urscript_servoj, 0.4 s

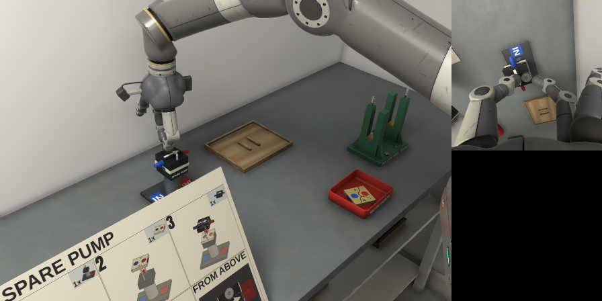R joints 11 60 -15 59 -5 73 6, 743 -226 155, 1 0 -100, 62 -78 1, 22, tips 0 -24 176, 30 123 159, 0 22 178, -30 123 159. Torso joints 833. Base. Camera 346 670 803, 22 -79 -57, -96 -29 3
servoj([0.1875, 1.0484, -0.2667, 1.0307, -0.0954, 1.2781, 0.1016])
rq_move(218)
set_thumb([0.000, -0.024, 0.176])
set_index([0.030, 0.123, 0.159])
set_middle([0.000, 0.022, 0.178])
set_ring([-0.030, 0.123, 0.159])
set_torso([0.833])
set_base([0.000, 0.000, 0.0000])

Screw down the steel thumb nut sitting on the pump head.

servoj([0.2772, 1.0416, -0.0839, 1.0173, -0.2711, 1.2770, -0.6643])
rq_move(217)
set_index([0.030, 0.125, 0.157])
set_ring([-0.030, 0.125, 0.156])
set_base([0.000, 0.000, -0.0001])
